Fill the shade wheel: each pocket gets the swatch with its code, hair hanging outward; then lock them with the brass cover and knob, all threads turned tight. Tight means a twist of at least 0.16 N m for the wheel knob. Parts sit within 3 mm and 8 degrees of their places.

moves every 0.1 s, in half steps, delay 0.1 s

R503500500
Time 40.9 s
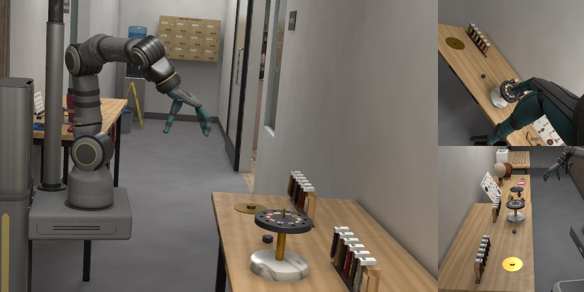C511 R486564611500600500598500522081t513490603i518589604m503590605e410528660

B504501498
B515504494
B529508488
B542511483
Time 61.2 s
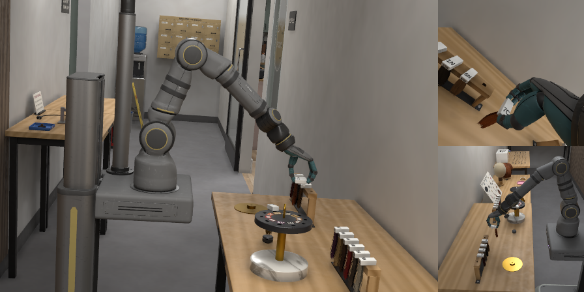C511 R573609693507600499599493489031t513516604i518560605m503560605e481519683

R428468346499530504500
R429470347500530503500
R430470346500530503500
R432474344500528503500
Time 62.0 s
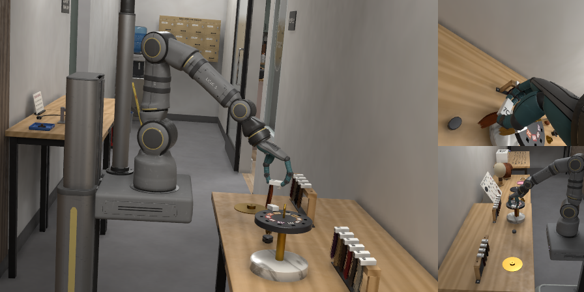C511 R548600641504600498590496456031t513516604i518560605m503560605e460516680

R454528371499520502500
R471542406499514502500
R484544441
R494532471
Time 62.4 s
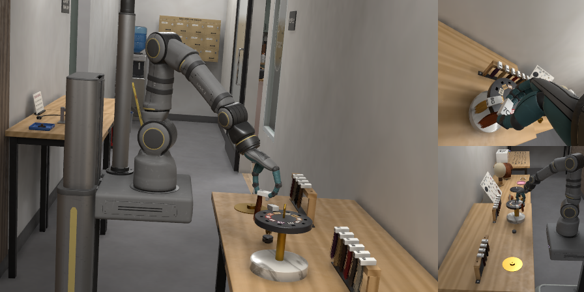C511 R540603620502600499583497445031t513516604i518560605m503560605e465517676

R497518488
hold
hold
hold
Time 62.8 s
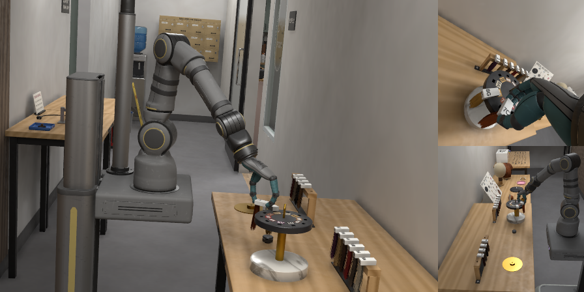C511 R539607616502600498583497444031t513516604i518560605m503560605e469517676

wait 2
R504502501499500502500t500514497
R504506501500500503500
R504510501
R503512500
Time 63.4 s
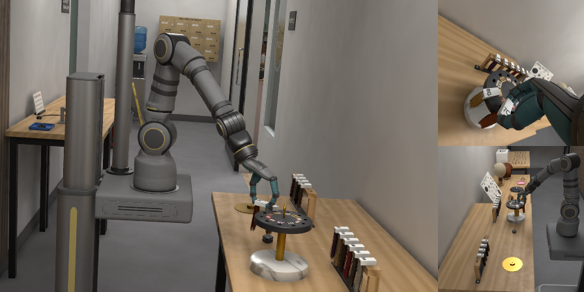C511 R539608616501600498582498444031t512516604i518560605m503561605e470517676

R503512500
R501514498
R500514500
R500510500
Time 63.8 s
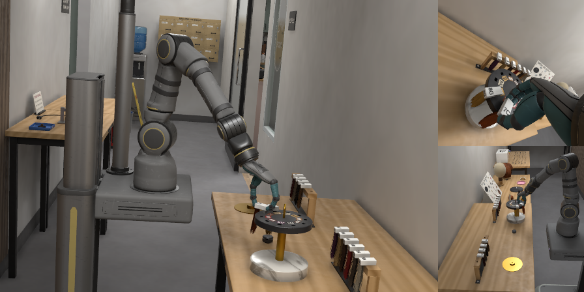C511 R539610616501600498583498444031t512516604i518560605m503561605e472517675

R502506501
hold
hold
hold
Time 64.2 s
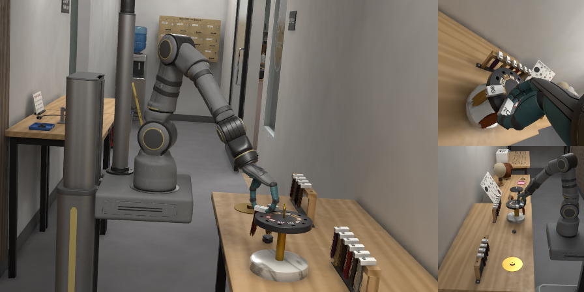C511 R539611616501600498582498443031t512516604i518560605m503561605e473518675

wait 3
R501500498t500507499i500496499m500498499
R501502498t501500500i500499500m500499500
Rt500499500i500501500m500501500
Rt500499500i500502500m500502500
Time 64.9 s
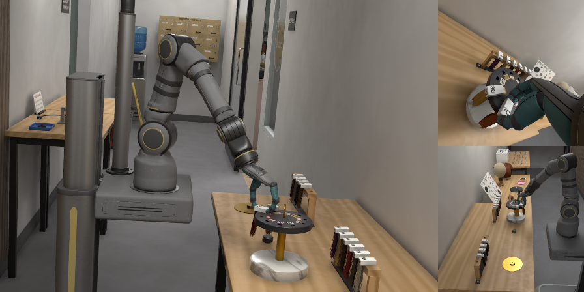C511 R539611616501600498583498444033t512516604i518560605m503561605e473518675

Rt500499500i500503500m500503500
Rt500498500i500503500m500503500
Rt500495500i500505500m500506500
Rt500496500i500505500
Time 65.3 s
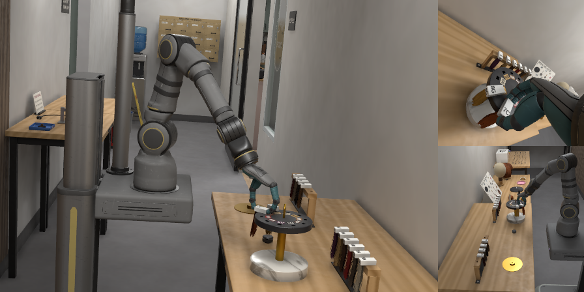C511 R539612616501600498583498444037t512514604i518563605m503564605e473518675

hold
hold
R502494501
R502482501
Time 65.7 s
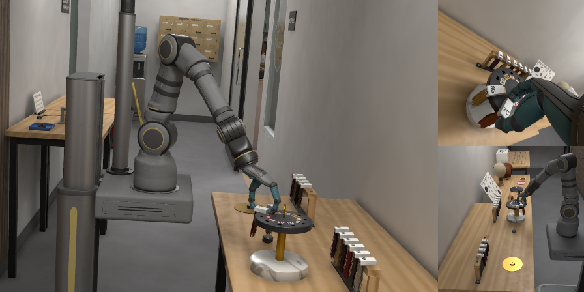C511 R539612616501600498583498444046t512510604i518568605m503569605e473518675

R506462502m501500500
R514442505
R530420517
R548400536
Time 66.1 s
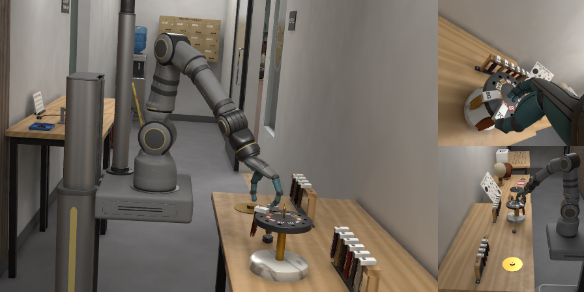C511 R540606617501600498583498444046t512510604i518568605m504569605e470517676

R565396563500504500500
R573408589500512500500
R575432613500518500500
R575458631501524498500
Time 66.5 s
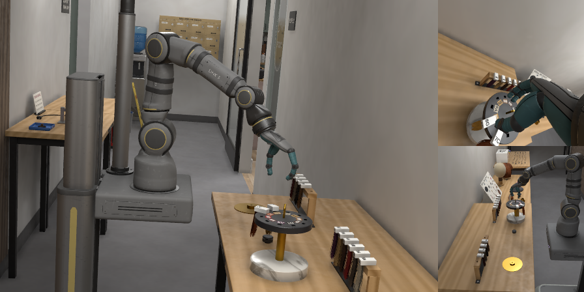C511 R551589628500600499581499441046t512510604i518568605m504569605e463517677

R569480641500528497500
R564498648501532496500
R558512650501534496500
R552520651501534496500
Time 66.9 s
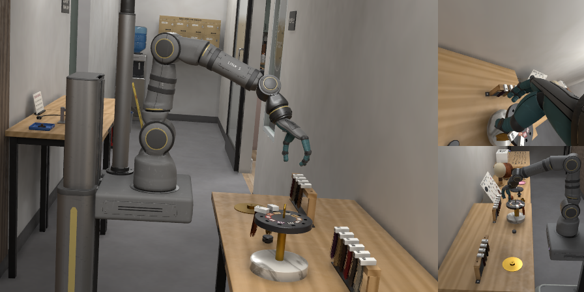C511 R561585649501600498572498431046t512510604i518568605m504569605e466517680

R546528652501534496500
R542534651501536496500
R539542651501536496500
R536546652501538496500
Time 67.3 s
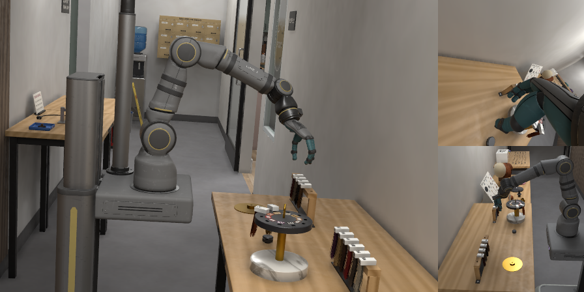C511 R571590677503600498555497416046t512510604i518568605m504569605e478518684

R532548651501538496500
R529550652501538496500
R526554649499540494500
R524558648499542494500
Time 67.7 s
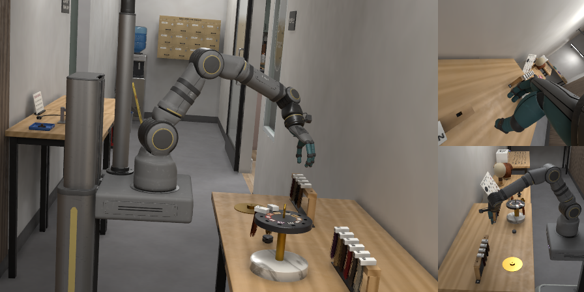C511 R577598703504600497534495406046t512510604i518568605m504569605e494526695

R520564637498540496500
R518568620500536497500
R515566591500526497500
R511558556501516498500
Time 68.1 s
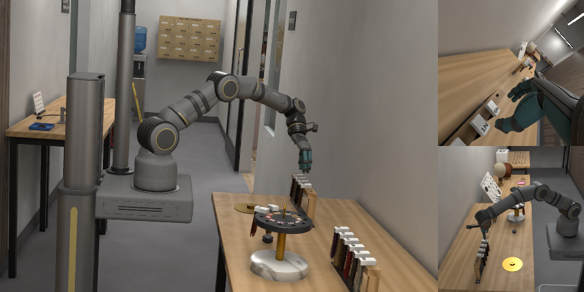C511 R581609726505600494512494401046t512510604i518568605m504569605e508544710

R507542528
R503524510
hold
hold
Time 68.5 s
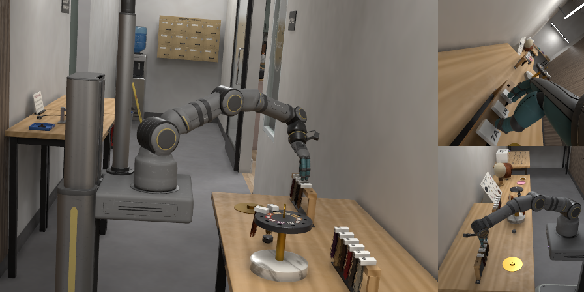C511 R582616731505600494507494400046t512510604i518568605m504569605e512556716

hold
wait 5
R501498496
hold
hold
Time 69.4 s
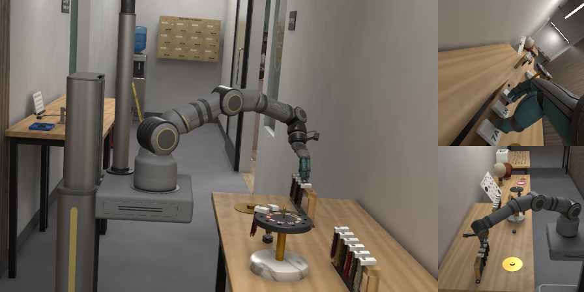C511 R582616731506600494507494400046t512510604i518568605m504569605e512556716

R500500497
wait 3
R498500499t500505500i500495500m500495500
hold
R497502500t500505500i500495500m500495500
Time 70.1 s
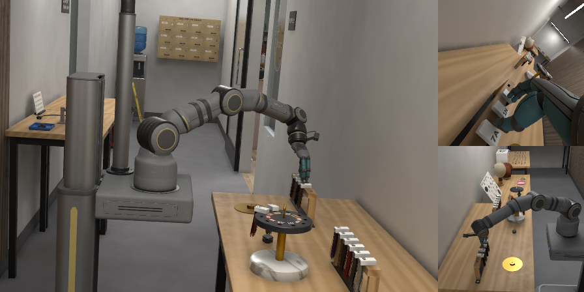C511 R582616731506600494507494400042t512512604i518566605m504566605e512555715

R498504499t500504500i500496500m500495500
R498512499t500504500i500496500m500495500
R500518497t500504500i500496500m500495500
R500518497t500504500i500496500m500495500
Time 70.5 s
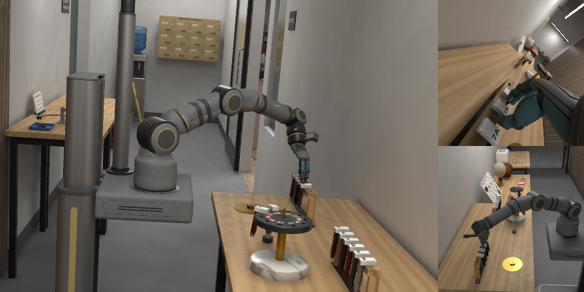C511 R582617731506600494507494400031t512517604i518561605m504560605e512555716

R501512498t500504500i500496500m500495500
Rt500504500i500496500m500495500
Rt500504500i500496500m500495500
R500500497t500505500i500496500m500495500
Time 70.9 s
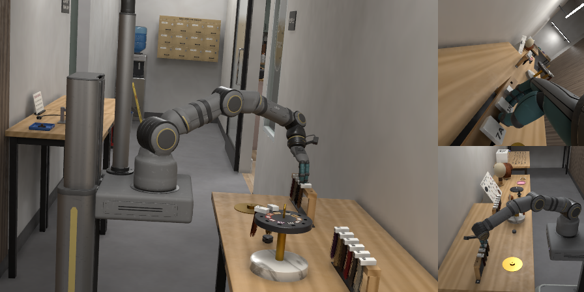C511 R582620731506600494507494400022t513521605i518556605m504554605e512556716

Rt500505500i500496500m500495500
Rt500505500i500496500m499500500
Rt500499500
R500498500t500505498i500498499m500497498
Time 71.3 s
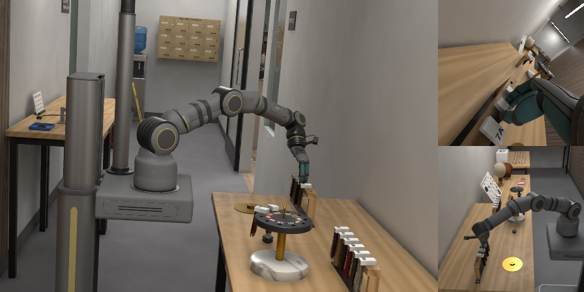C511 R582620731506600494507494400016t513524605i518553606m503552606e512556716

R501494498t501510497i499495498m500494498
R500484500t501515495i499492497
R498470499t501514496
R493448500
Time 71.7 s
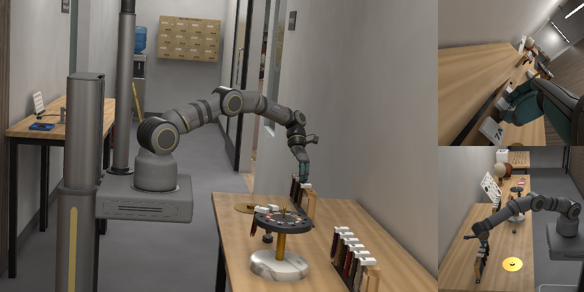C511 R582619731505600494507494400014t513525604i517552605m503551605e512556716

R487426498m501495498
R483396490500494500500
R485374474500486500500t501512496
R491366446500472500500
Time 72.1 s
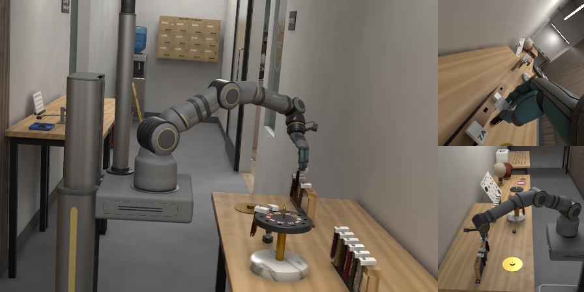C511 R580605731506600495509494401013t513526604i517552605m504551605e509550715

R498372416502462501500
R503388390500452503500
R504402374499448502500
R503420362499446502500
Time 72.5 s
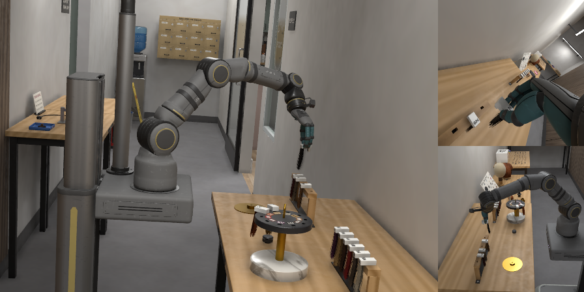C511 R579584717506600497531495405013t513526604i517552605m504551605e500533705

R503432355499446502500
R500442350499448502500
R499450347499448502500
R496456345500448500500
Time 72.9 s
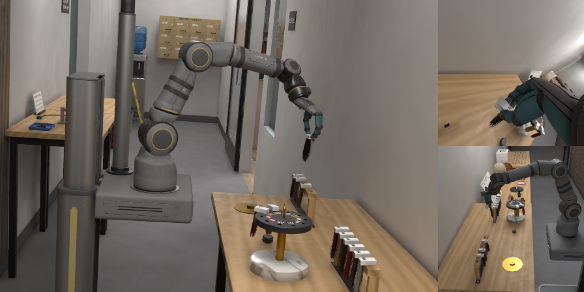C511 R579573693506600498559495419013t513526604i517552605m504551605e486521690

R494464344500448500500
R491470341499448502500
R490476340499448502500
R488484339499448502500
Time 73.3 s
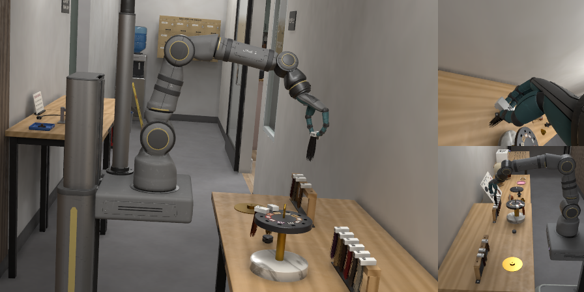C511 R578567667506600501581496441013t513526604i517552605m504551605e475518682

R486490338498448499500
R484498338498450499500
R480504340498448499500
R477514343497448500500
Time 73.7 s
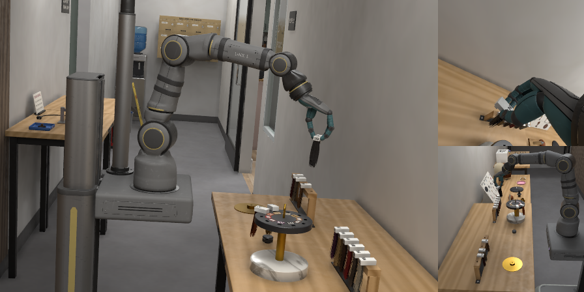C511 R574566639505600502594496467013t513526604i517552605m504551605e475518678

R476522345498448499500
R472536350498448499500
R468548352498448499500
R464564361498448499500
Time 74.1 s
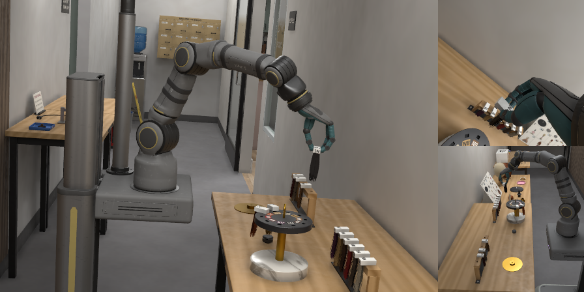C511 R569570613504600503600496496013t513526604i517552605m504551605e485522668

R458580372498450499500
R456602392498456499500
R458618416498462499500
R464626451498472499500
